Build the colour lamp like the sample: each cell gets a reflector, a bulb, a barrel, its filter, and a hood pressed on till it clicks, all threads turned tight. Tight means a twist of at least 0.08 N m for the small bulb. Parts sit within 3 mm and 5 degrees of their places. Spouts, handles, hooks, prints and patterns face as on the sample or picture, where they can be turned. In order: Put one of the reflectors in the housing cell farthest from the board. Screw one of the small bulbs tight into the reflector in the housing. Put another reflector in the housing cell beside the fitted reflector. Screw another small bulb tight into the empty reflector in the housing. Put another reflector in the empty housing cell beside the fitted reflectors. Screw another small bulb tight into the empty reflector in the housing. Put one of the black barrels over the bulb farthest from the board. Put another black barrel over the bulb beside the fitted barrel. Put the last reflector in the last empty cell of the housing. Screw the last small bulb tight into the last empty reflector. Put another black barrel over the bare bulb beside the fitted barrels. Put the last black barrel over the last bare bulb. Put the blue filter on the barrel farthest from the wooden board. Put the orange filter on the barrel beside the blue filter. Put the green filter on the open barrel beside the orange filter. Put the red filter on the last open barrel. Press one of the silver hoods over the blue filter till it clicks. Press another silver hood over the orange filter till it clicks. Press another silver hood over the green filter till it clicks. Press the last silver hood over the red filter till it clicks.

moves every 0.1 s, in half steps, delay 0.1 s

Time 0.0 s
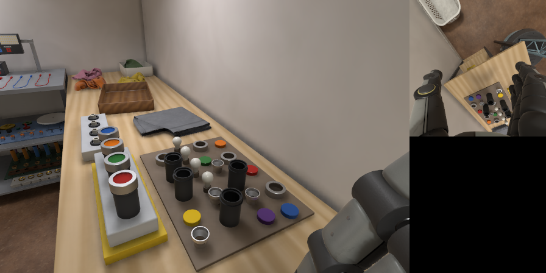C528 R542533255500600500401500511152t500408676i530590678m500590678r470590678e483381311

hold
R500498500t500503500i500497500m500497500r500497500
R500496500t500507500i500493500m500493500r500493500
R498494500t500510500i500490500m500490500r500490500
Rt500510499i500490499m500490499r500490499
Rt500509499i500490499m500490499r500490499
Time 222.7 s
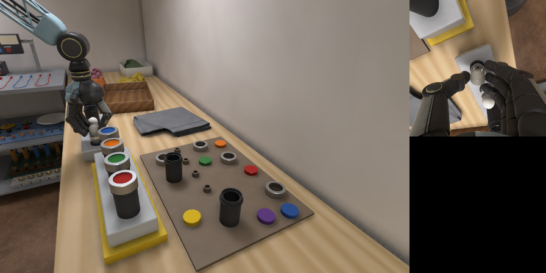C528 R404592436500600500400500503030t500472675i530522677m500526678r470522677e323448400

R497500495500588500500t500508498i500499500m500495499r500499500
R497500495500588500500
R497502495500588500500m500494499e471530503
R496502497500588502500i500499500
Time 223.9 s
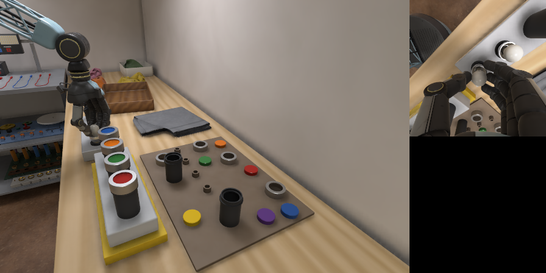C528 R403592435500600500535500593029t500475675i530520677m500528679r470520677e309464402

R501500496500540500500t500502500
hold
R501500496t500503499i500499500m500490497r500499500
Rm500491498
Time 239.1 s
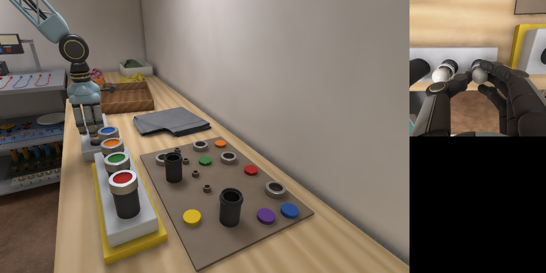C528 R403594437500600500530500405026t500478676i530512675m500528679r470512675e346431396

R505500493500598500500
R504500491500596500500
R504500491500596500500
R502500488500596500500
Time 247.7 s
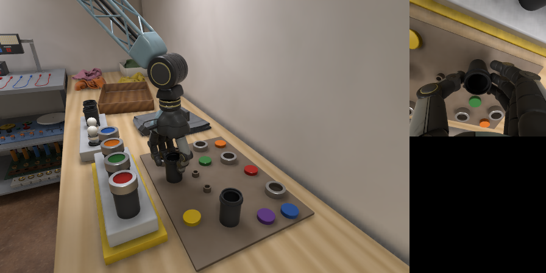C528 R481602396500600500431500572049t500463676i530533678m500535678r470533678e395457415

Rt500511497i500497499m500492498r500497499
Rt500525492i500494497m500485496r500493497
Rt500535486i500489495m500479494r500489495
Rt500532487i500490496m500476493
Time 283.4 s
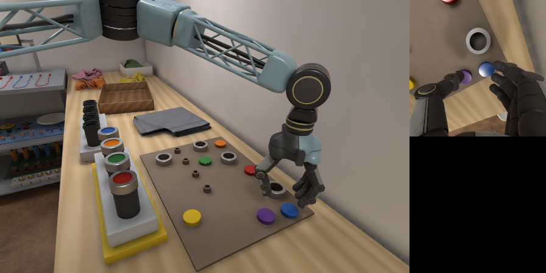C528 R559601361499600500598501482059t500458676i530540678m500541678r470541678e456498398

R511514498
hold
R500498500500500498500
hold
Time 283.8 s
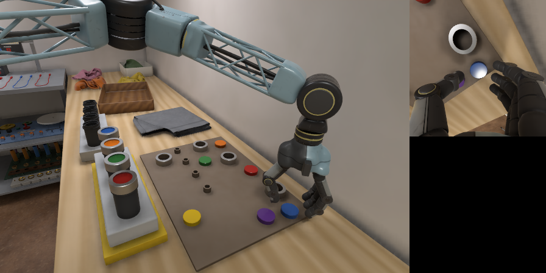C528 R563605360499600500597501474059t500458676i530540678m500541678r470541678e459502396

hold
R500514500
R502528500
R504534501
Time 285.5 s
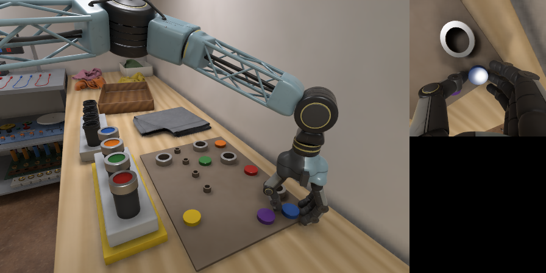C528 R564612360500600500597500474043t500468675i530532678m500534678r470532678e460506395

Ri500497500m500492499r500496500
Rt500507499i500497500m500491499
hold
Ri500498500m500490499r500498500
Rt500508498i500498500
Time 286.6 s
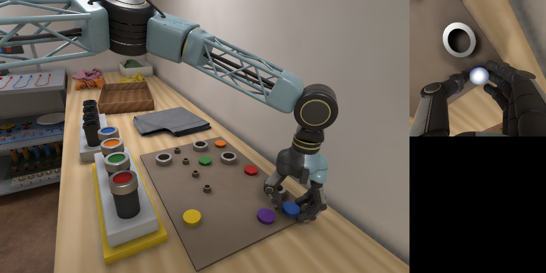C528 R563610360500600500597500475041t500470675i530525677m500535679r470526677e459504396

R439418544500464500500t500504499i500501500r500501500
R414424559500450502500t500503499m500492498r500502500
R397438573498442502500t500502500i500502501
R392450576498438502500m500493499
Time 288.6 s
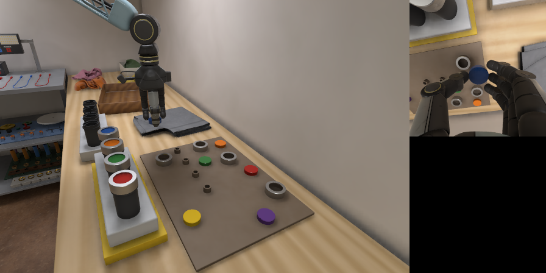C528 R459579434501600500470500595042t500468676i530527678m500534679r470527677e359453415

R386490581500434500500t500503499m500494499
R386490581500434502500i500501500r500501501
R386490581500434502500
R386492581502434502500
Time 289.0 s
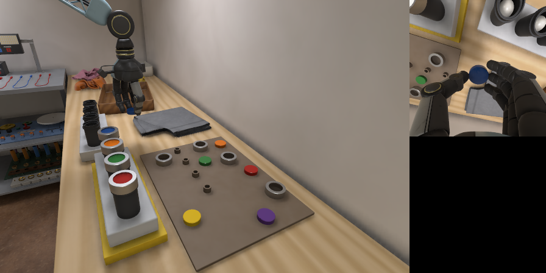C528 R436577451501600500429501570042t500468676i530527678m500534679r470527677e344449409

R385492583502434500500t500504499m500493499
R386494581500434500500i500499500e461492481
R386494581500434500500
R387496581502434500500
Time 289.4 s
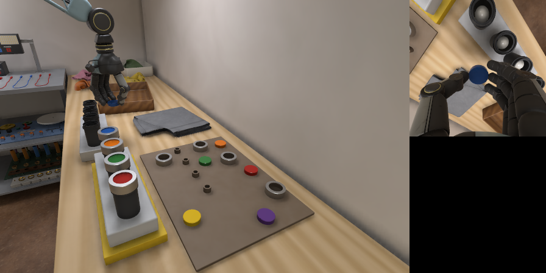C528 R412575468501600500404501530042t500468676i530528678m500533679r470528678e334447405

R387500581502434502500
R388504579500436502500m500494498
R402510569500444500500i500501500
R418514556502452500500t500503500
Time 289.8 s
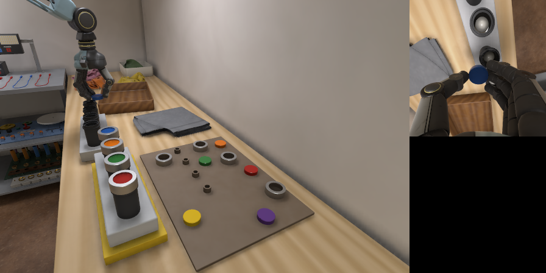C528 R389575484500600500402500483042t500468676i530527678m500533679r470528678e328449404

R446518537502468500500t500503499m500494499
R472518521502482502500t500504499m500493499
R488514508i500499500
Rt500505499
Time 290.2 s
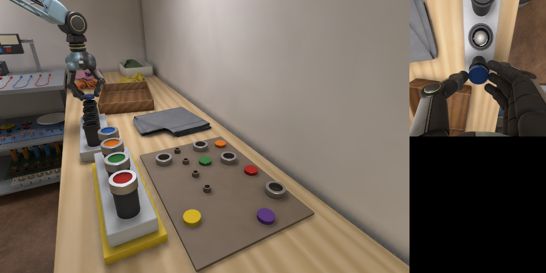C528 R376579493500600500409500458042t500468676i530528678m500533679r470528678e326453405

R500498498m500494499
hold
Rt500504499
Ri500501500
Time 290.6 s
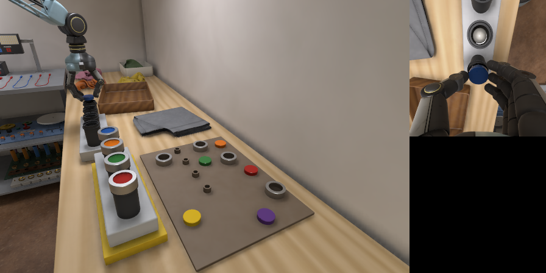C528 R376579493500600500409500458042t500468676i530527678m500533679r470528678e326453405

Rt500503499m500494499
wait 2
Rt500504499
R500500500t500505499i500499500m500493499r500499500
R500506502m500493498r500499499
R501514504
R501518504
R502516502m500494499
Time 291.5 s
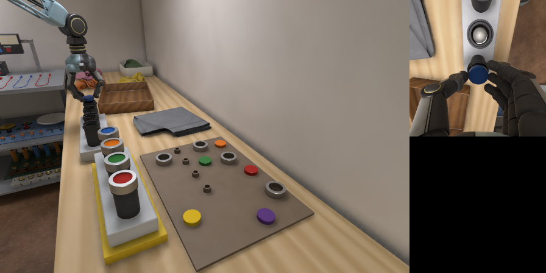C528 R376580494500600500409500458042t500468676i530527678m500533679r470527677e326454406

R500512500500498498500m500493499
R500510500t500506499
R500508500500500500500
R500508500t500505499m500493499
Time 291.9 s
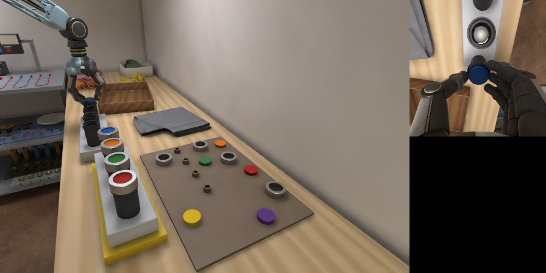C528 R376583494500600500410500457042t500468676i530527678m500533679r470527677e326456407

Rt500504499
Rt500503499i500501500m500494499
Rr500501501
hold
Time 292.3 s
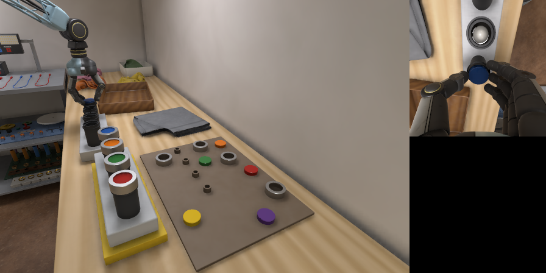C528 R376584494500600500409500458042t500468676i530528678m500534679r470527677e326456407

hold
Rt500502500m500497500
Rt500501500m500500501r500499499
Rt500499500m500501500r500500499
Ri500501500
R500502500t500498500i500502500m500501500r500502500
R500500500i500502500m500501500r500502500
Rt500494500i500506500m500505500r500506500
Rt500491499i500509500m500509499r500510500
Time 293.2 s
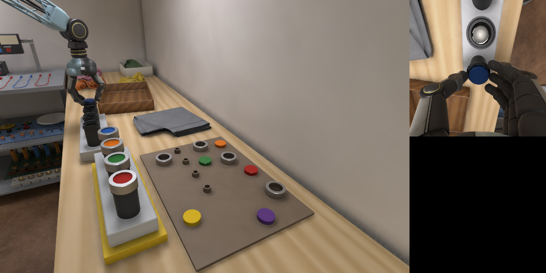C528 R376584494500600500409500458046t500466676i530530678m500536679r470529677e326456407

Rt500489500i500512500m500510499r500512501
Rm500506499r500509501
Rm500501500
R502498500t500499500i500502500m500498500r500502500
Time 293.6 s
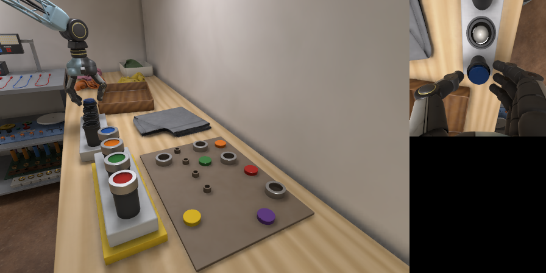C528 R376584494500600500409500458066t500456676i530541678m500545678r470541678e326456407

R502488500t500498500i500502500m500499500r500503500
R509474498500502500500i500502500r500502500
R526460491500508500500e514474490
R552454483500514500500e524468490
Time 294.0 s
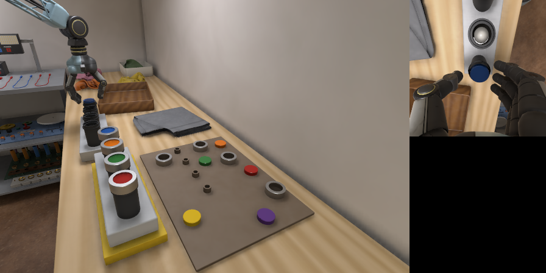C528 R377581494500600500409500459066t500454676i530543678m500544678r470543678e326455407

R586458475500522500500
R610472467500530500500
R623488464500534500500
R629500463500536500500
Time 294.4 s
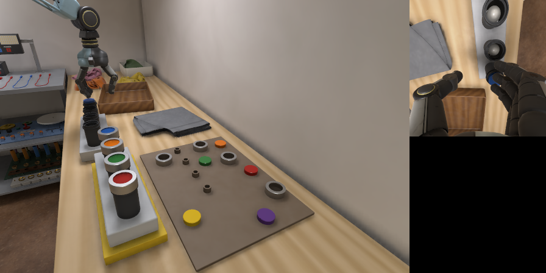C528 R395573488500600501403500475066t500454676i530544678m500544678r470544678e332450406

R631510461500534500500
R631516461500534500500
R629518461498536500500e568518529
R627522462500536500500e572520528
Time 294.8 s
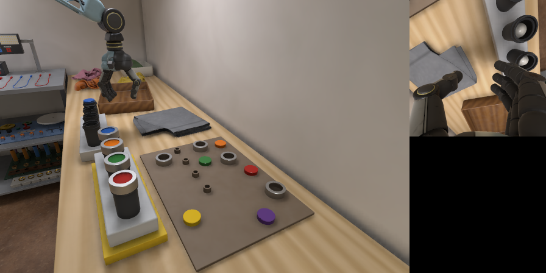C528 R422575480500600501400500500066t500454676i530544678m500544678r470544678e344451411

R629524463500534500500e574526528
R629526461500534500500e574530528
R627526462500534498500e577534526
R627530460500536498500e581536523
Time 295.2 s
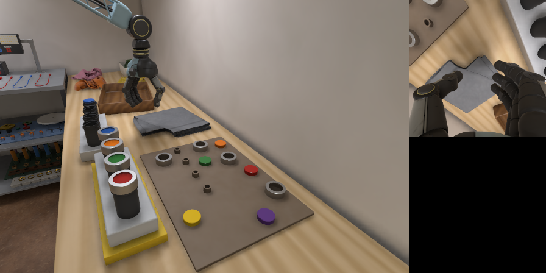C528 R448580472499600500403499525066t500454676i530544678m500544678r470544678e360456417

R627530462500534498500
R627530462500534500500
R625532462500534500500
R625532462502534500500
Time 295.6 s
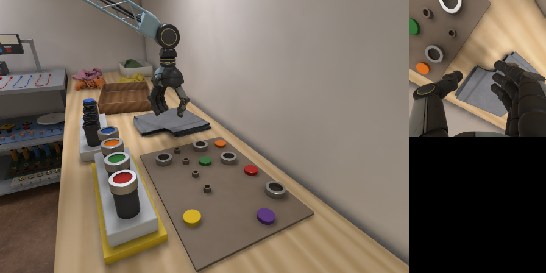C528 R474587464500600500412500548067t500454676i530544678m500544678r470544678e378465421

R625534462502534498500
R627534462500534498500
R625538462500534498500
R621540463500532498500
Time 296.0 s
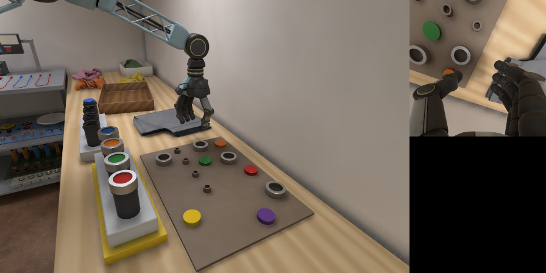C528 R500594457500600499427500568067t500454676i530544678m500544678r470544678e397476423

R603542468502528498500
R582540474502522498500
R554534485502516498500
R528526493
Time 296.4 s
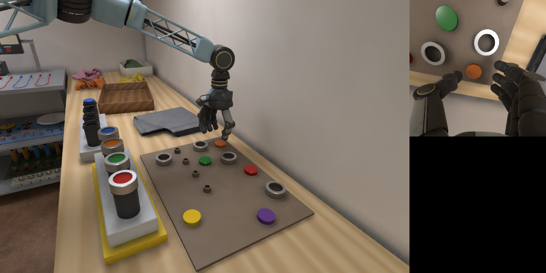C528 R520602450500600500441500581067t500454676i530544678m500544678r470544678e416488421

R508514499
R502506498500500500500
hold
hold
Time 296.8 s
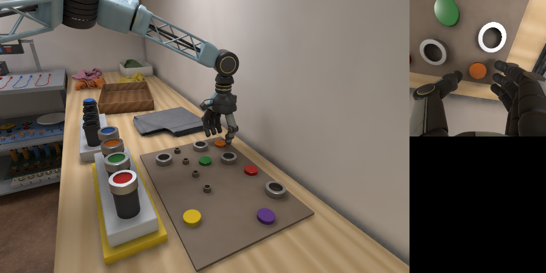C528 R522605450500600500443500582067t500454676i530544678m500544678r470544678e420491420

R498498500
hold
hold
hold
R500514500t500504500i500497500m500496500r500496500e504504499
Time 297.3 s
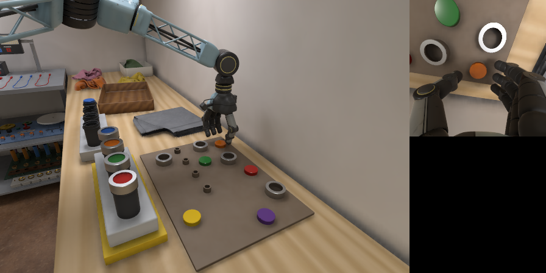C528 R522605450500600500443500582067t500454676i530544678m500544678r470544678e420491420

R498528500t500507500i500493500m500493500r500493500e508510499
R498536500t500510500i500490500m500490500r500490500
R500530502t500512500i500489500m500489500r500489500
R500520502t500503500i500499500m500499500r500499500
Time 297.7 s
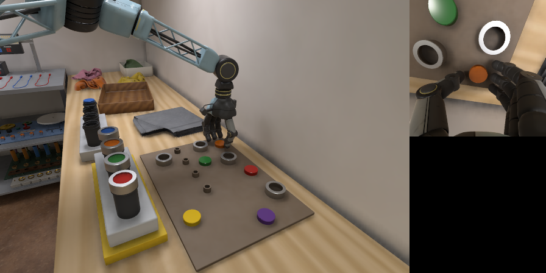C528 R522610450500600500443500582052t500461676i530536678m500536678r470536678e421493420

R500510500t500506498i500497499m500497499r500497499
Rt500503500i500498500m500497500r500497500
Rt500504500i500495500m500495500r500495500
Rt500499500m500501500
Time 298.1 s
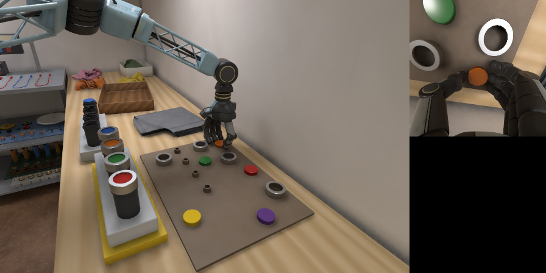C528 R522612450500600500443500582043t500466676i530532678m500533678r470531678e421495420

Rt500503499i500501500m500499500r500500499
Rt500507498i500500499m500497499r500499499
Rt500510498i500498499m500494499r500498499
Rt500508498
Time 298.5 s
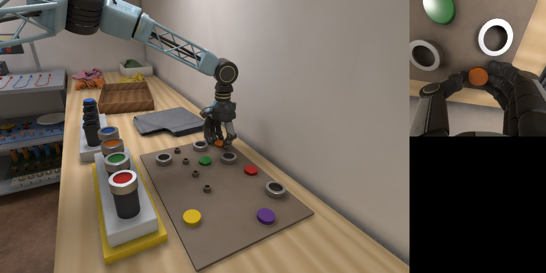C528 R522612450500600500443500582042t500468675i530531677m500534678r470529677e421495420

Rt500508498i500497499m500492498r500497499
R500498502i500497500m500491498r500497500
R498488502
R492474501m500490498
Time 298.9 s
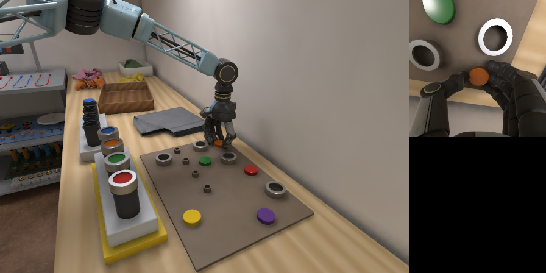C528 R522612450500600500443500582041t500470675i530527677m500534678r470526677e421495420

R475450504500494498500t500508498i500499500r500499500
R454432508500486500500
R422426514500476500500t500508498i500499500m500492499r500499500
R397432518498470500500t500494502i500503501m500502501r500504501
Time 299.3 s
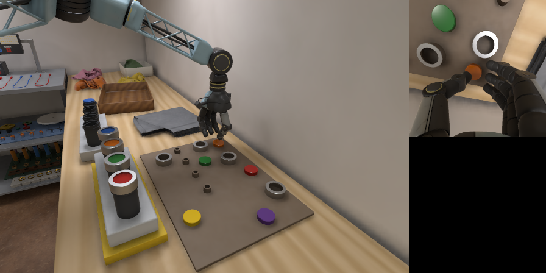C528 R515601451500600501437500578026t500476674i530526677m500526677r470525677e415487421

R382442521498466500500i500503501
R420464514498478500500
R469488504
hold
